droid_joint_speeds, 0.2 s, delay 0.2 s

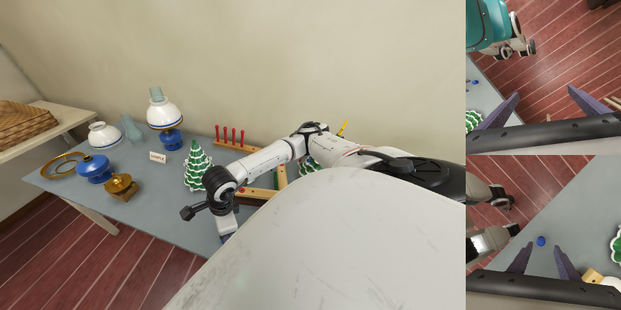R joints 52 53 -78 133 -120 92 16, 292 -186 73, 0 0 -100, 89 -46 0, 56. L joints 3 131 16 128 134 -79 38, 300 300 361, 0 0 -100, 0 100 0, 128. Torso joints 392. Base. Head -46 43. Camera 128 -59 606, 51 -52 -68, -72 -70 0

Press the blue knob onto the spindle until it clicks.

[0.00, -0.01, 0.00, 0.00, 0.00, 0.01, 0.01, 0.57, 0.00, 0.00, 0.00, 0.00, 0.00, 0.00, 0.00, 0.00, 0.000, 0.000, 0.000, 0.00, 0.00, 0.00]
